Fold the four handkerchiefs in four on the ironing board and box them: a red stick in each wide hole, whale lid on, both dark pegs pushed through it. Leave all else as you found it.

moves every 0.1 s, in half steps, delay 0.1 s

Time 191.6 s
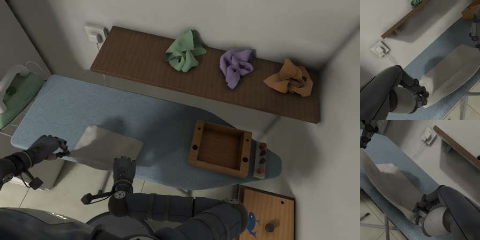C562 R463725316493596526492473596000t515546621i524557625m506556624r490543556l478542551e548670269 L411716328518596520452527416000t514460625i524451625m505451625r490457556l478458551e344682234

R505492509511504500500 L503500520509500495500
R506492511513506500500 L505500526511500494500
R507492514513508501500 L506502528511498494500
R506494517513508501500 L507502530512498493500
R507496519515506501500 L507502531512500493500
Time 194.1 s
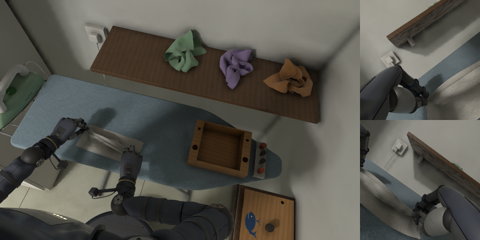C562 R468730332501579561509439579000t515545621i524557625m506556624r490543556l478542551e540679267 L420730359534581549462559429000t514460625i524451625m505451625r490457556l478458551e351691253

L497502499
hold
hold
R501504497494500500500 L499502498495500504500i495514494m500513492
R500506494485500501500t502510496i498493497m500495497r500499502l500499501 L498504494490500508500t503479491i497506497m500505496r500501502l501501501
R502504493482500503500t500492501i499504499m501506500r500499504l500499503 L498504494488502509500t502500497i500489501m501490499r500501504l500501503
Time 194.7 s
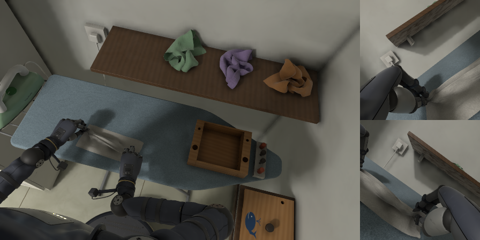C562 R468731332501581559509441581000t515545621i524557625m506556624r490543556l478542551e540678267 L419731359532582547461556427000t514460625i523451625m505451625r490457556l478458551e352691253

R502504493484500502500t500480503i500511500m501513501r500496507l501497506 L498504494488502507500t501515499i501481500m502480500r500502507l501502504
R500502494490500502500t499477503i500512500m500514501r500498508l501498507 L499502496t501518499i501481500m501480500l501502507
R499500498496500500500m500510501 Lt500517501i500485499m501486501
Rt500493500i500504500m500504500 Lt500507500i500494499m500495500r500500502l500501504
Lt500504501i499499500r500500502
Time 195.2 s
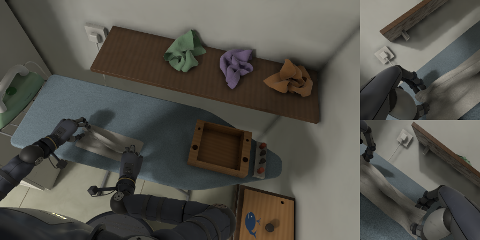C562 R468732330500586550510450586029t515526624i523570625m506570625r490540565l479539559e541678267 L419732357530586541458550424029t515474624i524430626m506430625r490459563l479461559e351691254

Rt499496500i500499500r500500501 Lt500504501m500501500r500500502
Rt499496501
Lt500505501r500501501
Rt499495501
Lt500505501
Lt500506501
R500500500t500494501 L500502500498500501500
R500486500494496500500e512486510 L500490500493502505500
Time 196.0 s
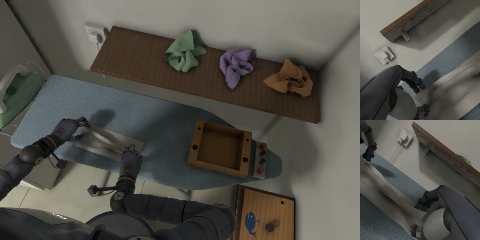C562 R468732330500586550510450586030t515525624i523570625m506570625r490540566l479539559e541678267 L419732357529587541458550424030t515475624i523430626m506430625r490460566l479461560e351691254

R503472501485494501500 L498474501488502507500t500507501
R508460504479490501500t500499500 L494460502485504510500t500502500
R511454502477488502500t500503500 L489454504481506511500t500498499e479494536
R515458501478482499500 L485458506481512511500t500496499
R520466501482478498500 L482466504485516510500
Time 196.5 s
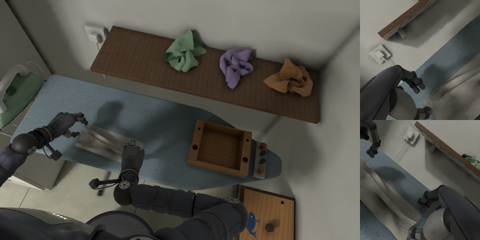C562 R470722330495594534500466594033t515522625i523570625m506570625r490540566l479539559e550668270 L417723357523594526449534421033t515478624i523430626m506430625r490460566l479461560e345689262

R527470503485476499500 L475470507488520509500
R534474500487474499500 L467472510488522509500
R540478500487474499500e548428493 L462476512489522511500
R545484500487476499500 L459482511488522509500
R539490502489480498500 L464488511491518505500
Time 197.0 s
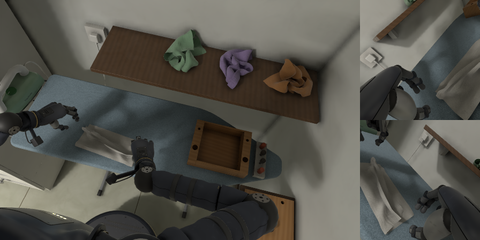C562 R480716329490598519478479595032t515523625i523570625m506570625r490540566l479539559e562650269 L407716359517598511432520430032t515477624i523430626m506430625r490460566l479461560e329677278

R530494501493486498500 L473492508495512504500
R516498498496494500500 L486498503
L496500501
R500500500 L500500500
hold
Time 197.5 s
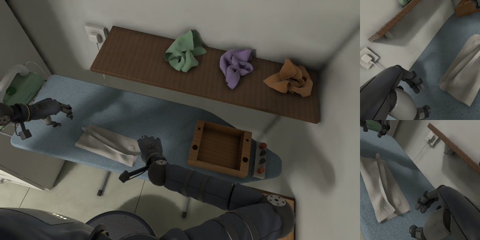C562 R484715329490598515472483594032t515523625i523570625m506570625r490540566l479539559e565645267 L403715360516598508428517433032t515477624i523430626m506430625r490460566l479461560e326673281

hold
hold
R494500502496498501500 L515500490498500501500t500496500i500506499m500504500
R488500507493494503500 L531500480496498500500
R483500511491492503500 L547500472493496498500t500496500i500506499m500504500
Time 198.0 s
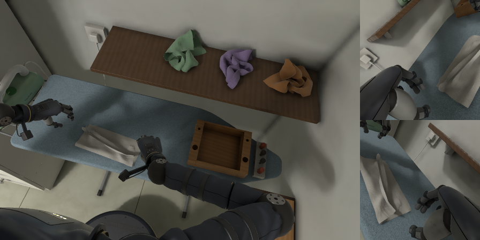C562 R482715330489599512470485594032t515523625i523570625m506570625r490540566l479539559e565644269 L407715358516598506428516432025t515474624i523434625m506433625r490460566l479461560e327675281

R481502511489490504500 L556500466491496499500t500496500i500503500m500504500
R479504512485488506500 L564500461489498498500t500501500i500499500m500499500
R479506512484488508500 L567502458489496498500t500493499i500502500m500503499r500500499l500500499
R479506512486488507500 L569504455489496498500t500498500i500500501m500501500r500499500l501500500
R481508511485488506500 L571502454489496498500t501492498i500503499m500504499r500500499l500500499
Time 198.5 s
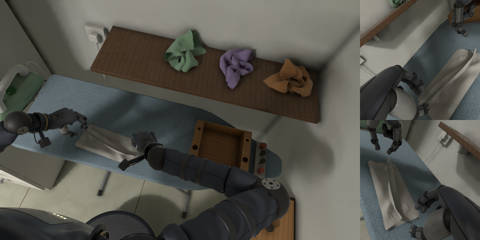C562 R476716333482598498461495592032t515523625i523570625m506570625r490540566l479539559e562641278 L424716347518598497431511428017t515469624i523437625m506437624r490460565l479461559e339684280

R485508510483488506500e483468545 L571504456486494497500t502483494i499509497m499509497r500500497l501499498
R486510509483488506500 L569504457486494497500t500501501i501500500m500500501r500500501l500499500
R488512509485486506500 L567506458484494497500t499506502i501497501l500500501
R488514507485486506500 L569510457483494496500r500500502e566532488
R492514507483488506500 L569514457479494495500e567528486
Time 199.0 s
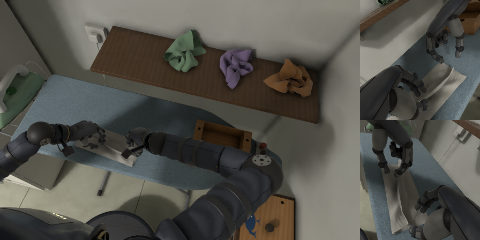C562 R472719335478596481449506586032t515523625i523570625m506570625r490540566l479539559e557632290 L443717335521596485435502424015t515468624i524438625m506438625r490460566l479461560e355692278

R496516506483490506500e470462545 L564518459477492496500m500499500
R498522505487490505500e475486531 L551522470474490495500
R499532503491492503500e481510518 L537530478474490495500
R498536501495496504500e492532501 L519540489482494496500
R499536498e498544490 L505548496
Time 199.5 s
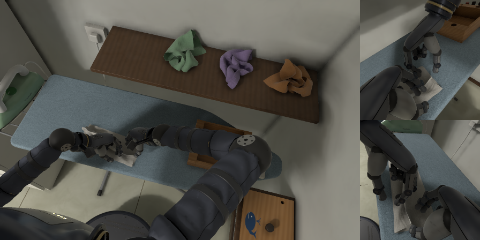C562 R472726336476592469442512581032t515523625i523570625m506570625r490540566l479539559e551631297 L456724327527590466441488420017t515469624i524437625m506437625r490460566l479461560e367696275

R499530498e498538490 L498542501
R500520500e499526492 L498530501
R500512500e499514496 L500518500
Re501506497
L500500500500498500500
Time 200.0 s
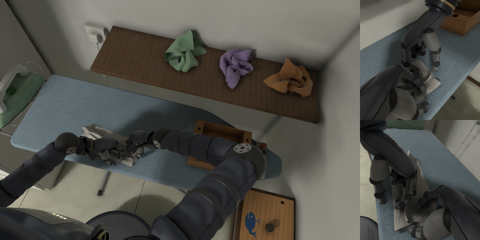C562 R471731335476592469442512581032t515523625i523570625m506570625r490540566l479539559e550637295 L456732327527590466441487420017t515469624i524437625m506437625r490460566l479461560e367697273

hold
hold
hold
R500502500 L500502500
R502504499499500498500 L500506500
R502506499 L499508498
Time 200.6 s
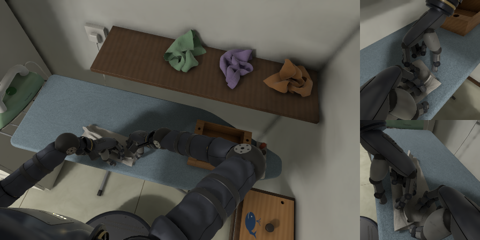C562 R472732335476592469442513581032t515523625i523570625m506570625r490540566l479539559e550637295 L456732327528590466442487420017t515469624i524437625m506437625r490460566l479461560e367697273

R500506500 L499508498
R499504498498502501500
hold
R500500500500500500500
hold
Rm500499500
R500504500 L500502500500502500500
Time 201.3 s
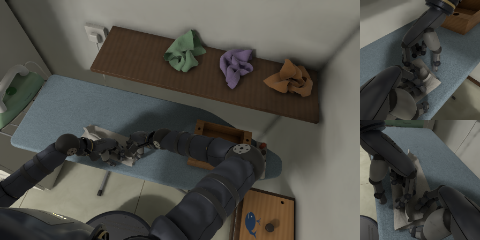C562 R472733335476592468443513581032t515523625i523570625m506570625r490540566l479539559e550638295 L456733327528590466442487420017t515469624i524437625m506437625r490460566l479461560e367697273

R500506500
hold
Rm500501501
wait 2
R503504501
R504504505m499502501
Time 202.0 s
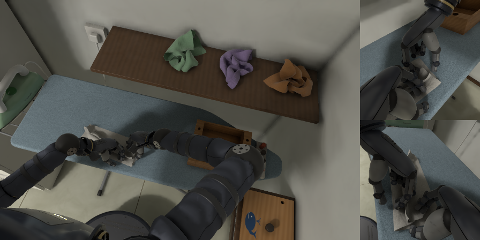C562 R472733336476592469443513581031t515523625i523570625m507569625r490540566l479539559e550638295 L456733327527590466441487420017t515469624i524437625m506437625r490460566l479461560e367697273

R505504509
R506504511500500500500 L500502500
R507504512m499504502
R507504514
R508502516 Lm500499501
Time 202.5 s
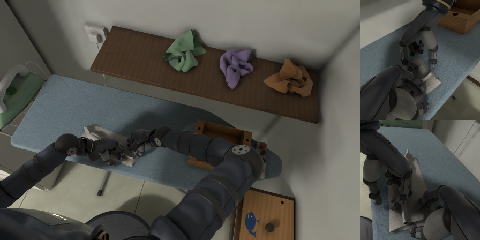C562 R473733338476592469443512581031t515523625i523570625m506568624r490540566l479539559e550639295 L456733327527590466441488420017t515469624i524437625m506437625r490460566l479461560e367697273

R508504516m500505502
R508504516m500506502
R508504516
R507504514
R507504512m500506502
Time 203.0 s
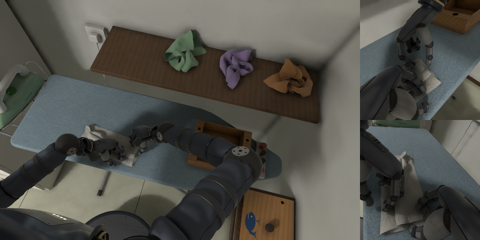C562 R474733342476592469443512581031t515523625i523570625m506569625r490540566l479539559e549641295 L456733327527590466441488420017t515469624i524437625m506437625r490460566l479461560e367697273

R505504509
R503506507
Rm500506502
hold
hold
R502490499t500495499i500506500m500513502 L500486500m499499500
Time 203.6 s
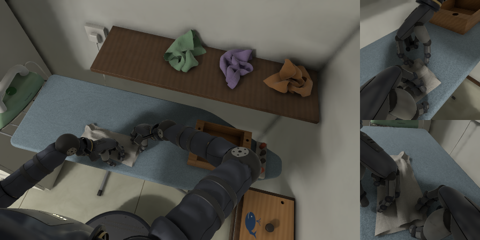C562 R475733344476592469443512581031t515523625i523570625m506569625r490540566l479539559e549641295 L456733327527590466441488420017t515469624i524437625m506437625r490460566l479461560e367697273

R503474501497498499500m500514502e504478505 L498466501
R501460502499496498500m500508500 L491446505504498500500
R499456498504492499500i500501500m500497499 L479440506511500502500m501501500
R504462494510486498500m500494498 L457446510516500503500m501501500
R509468495514480497500m500494499 L438458517518500502500
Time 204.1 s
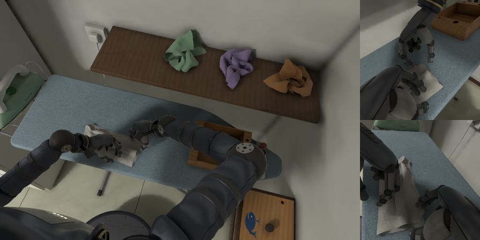C562 R476725344478593469439512579044t515518624i523575625m506579626r490540566l479539559e552635294 L452722328526592471441491419018t515469624i524437625m506436625r490460566l479461560e362695274

R514476493516478496500 L427470521516502503500
R516480492516478498500 L424476524516502503500
R519484489515478499500 L422478525514500503500
R517486487514478497500 L424480524514500503500
R515486488514478497500 L424478524514502503500
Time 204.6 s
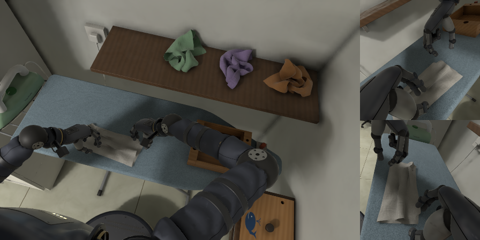C562 R480719342486597480424503565042t515518624i523575625m506575625r490540566l479539559e557633289 L432714335524596485441502419017t515469624i524437625m506437625r490460566l479461560e344688272

R513484489515478499500 L424476526516502503500
R511486489515478499500 L424474526518506504500
R511486489516478498500 L427472527521510505500
R509488490516478498500e513496482 L429470527523512504500
R509488490515478499500e510498486 L431470526524514502500
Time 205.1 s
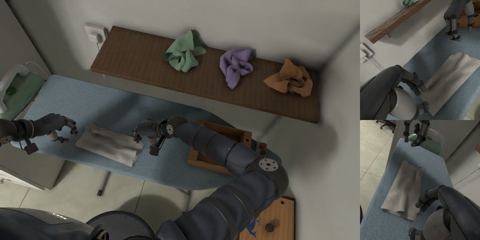C562 R484715339491599492412496548042t515518624i523575625m506575625r490540566l479539559e561633283 L411707343520598501437514424017t515469624i524437625m506437625r490460566l479461560e325674271

R507490491513480500500e508502486 L439474525522512502500
R507492491511484500500e508502486 L449478523518510502500
R506496493508488499500 L462484518513508501500
R503498497506492500500 L473488512509506501500
R501498497503496501500 L485494506
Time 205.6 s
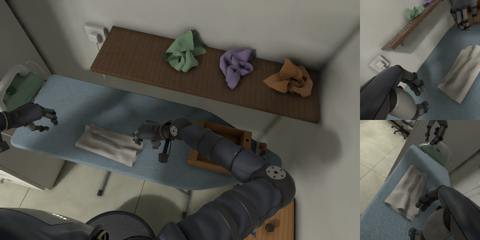C562 R485713337492600502406492533042t515518624i523575625m506575625r490540566l479539559e563633280 L397701349520597516429525434017t515469624i524437625m506437625r490460566l479461560e313660270

R502500499500498500500
R500500500 L500500500
R500500500
R498500501
R488500502
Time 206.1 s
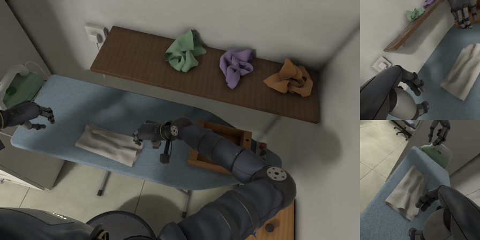C562 R486713337492600502405492532042t515518624i523575625m506575625r490540566l479539559e563633280 L396700350520597516429526435017t515469624i524437625m506437625r490460566l479461560e313659270

R472502506
R458502507499500498500
R450504510499502496500
R442506511499502496500e465494549
R440510512499500496500e458494554
